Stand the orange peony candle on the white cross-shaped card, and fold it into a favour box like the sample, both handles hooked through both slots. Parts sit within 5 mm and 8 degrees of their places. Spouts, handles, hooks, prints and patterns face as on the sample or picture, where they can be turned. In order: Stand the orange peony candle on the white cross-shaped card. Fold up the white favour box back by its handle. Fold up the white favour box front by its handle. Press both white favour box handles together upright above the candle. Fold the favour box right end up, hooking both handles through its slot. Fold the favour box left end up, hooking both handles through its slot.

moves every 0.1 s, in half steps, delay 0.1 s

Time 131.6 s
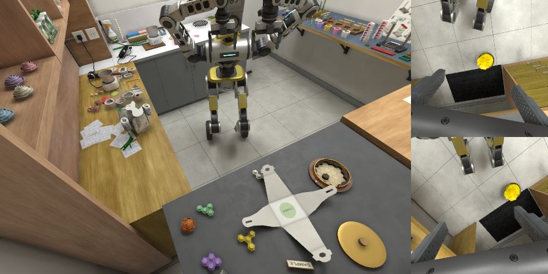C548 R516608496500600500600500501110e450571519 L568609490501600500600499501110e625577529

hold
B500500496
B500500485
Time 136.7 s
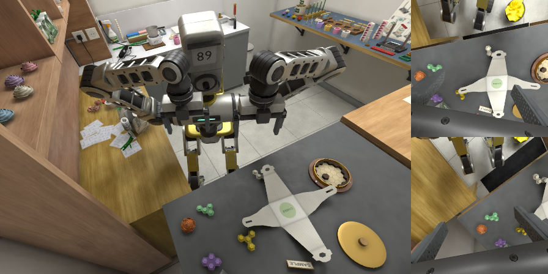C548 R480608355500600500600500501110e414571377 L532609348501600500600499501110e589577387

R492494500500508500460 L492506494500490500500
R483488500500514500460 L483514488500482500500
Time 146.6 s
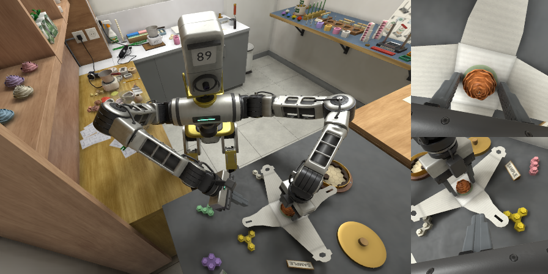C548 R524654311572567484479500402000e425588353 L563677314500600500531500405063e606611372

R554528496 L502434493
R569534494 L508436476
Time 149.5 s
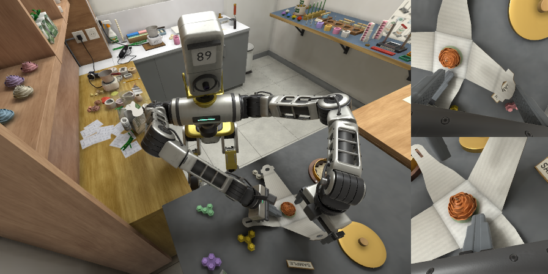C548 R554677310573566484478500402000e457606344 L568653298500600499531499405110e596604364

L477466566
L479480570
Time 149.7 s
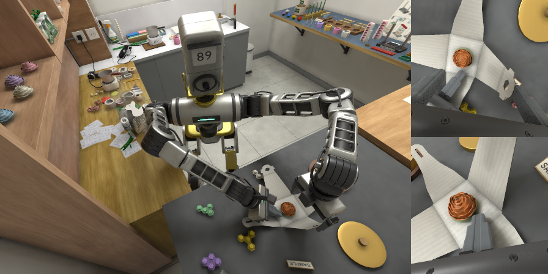C548 R554677310573566484478500402000e457606344 L566648306500600499531499405110e598602368

L479494570e525494540
L479506567
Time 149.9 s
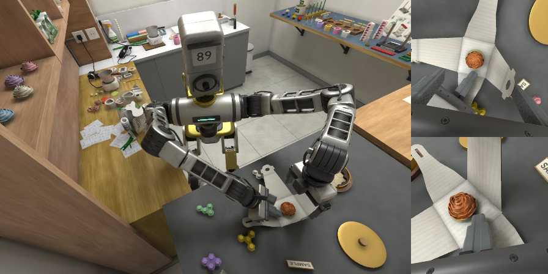C548 R554677310573566484478500402000e457606344 L563646313500600499531499405110e601601373

L477512566
L479518565
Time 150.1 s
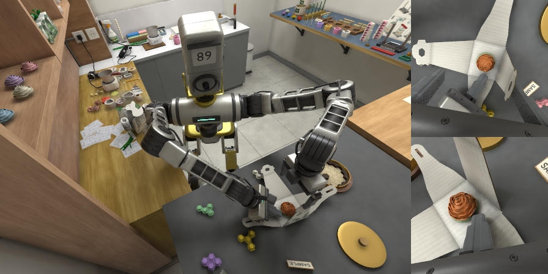C548 R554677310573566484478500402000e457606344 L561647321500600499531499405110e604601377

L482524559
L485524548
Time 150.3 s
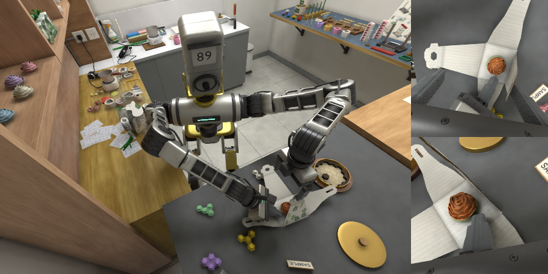C548 R554677310573566484478500402000e457606344 L559649328500600499531499405110e607602380

L488520534
L494498520
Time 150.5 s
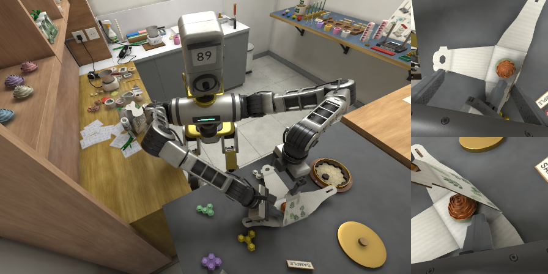C548 R554677310573566484478500402000e457606344 L557652333500600499531499405110e609603383

L497474508
L497460508
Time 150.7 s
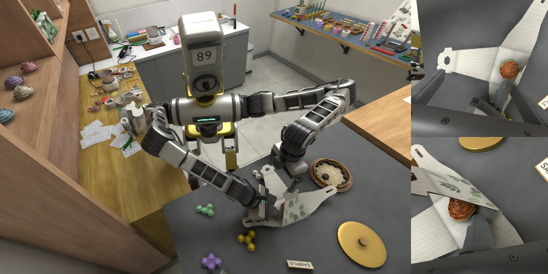C548 R554677309573566484478500402000e457606344 L557651335500600499531499405110e609604384

L494462517
L491486531e503490514
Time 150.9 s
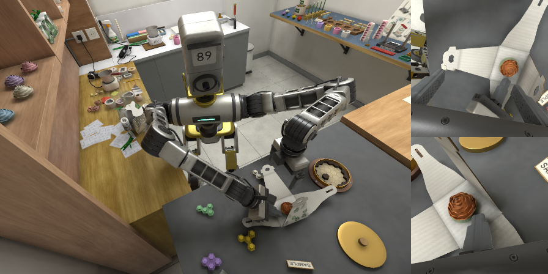C548 R554677309573566484478500402000e457606344 L556647335500600499531499405110e609603384

L488516542
L488550539
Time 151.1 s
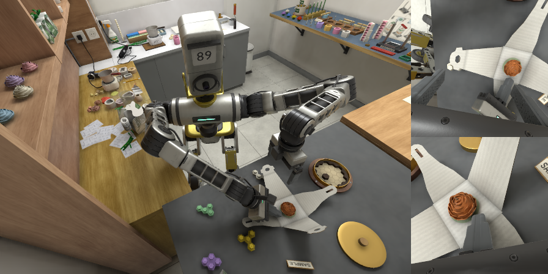C548 R554677310573566484478500402000e457606344 L555646340500600499531499405110e609601386

L491572531
L494574520
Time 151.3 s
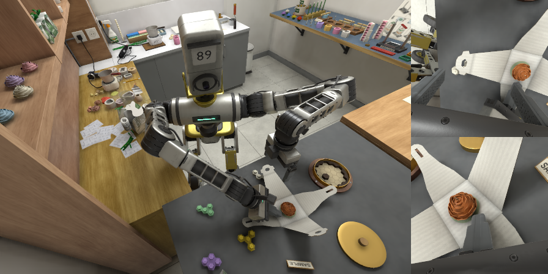C548 R554677310573566483478500402000e457606344 L553652344500600499531499405110e611603387

L497566511
L499560501
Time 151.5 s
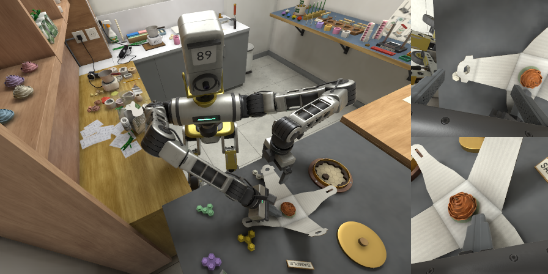C548 R554677310573566483478500402000e457606344 L553658346500600499531499405110e612606387

L502556496
L503544494
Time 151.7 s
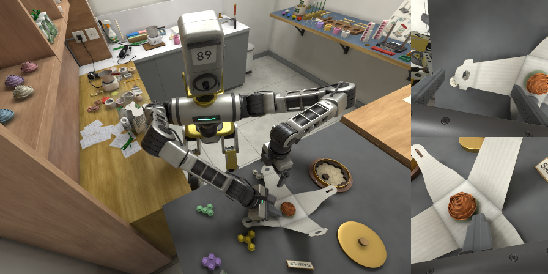C548 R554677310573566483478500402000e457606344 L553666346500600500531500405110e613609386

L502530496e500504497
L500516497e497494500
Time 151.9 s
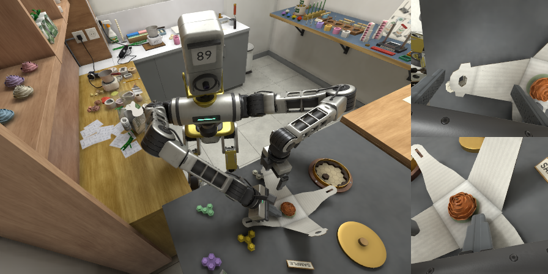C548 R554677310573566483478500402000e457606344 L553671345500600500531500405110e613611386

Le499498499
hold
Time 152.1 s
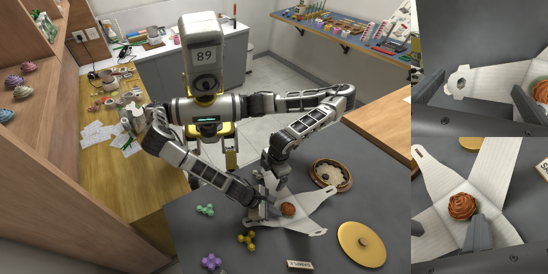C548 R554677310573566483478500402000e457606344 L553672345500600500531500405110e613610385

hold
L503500492
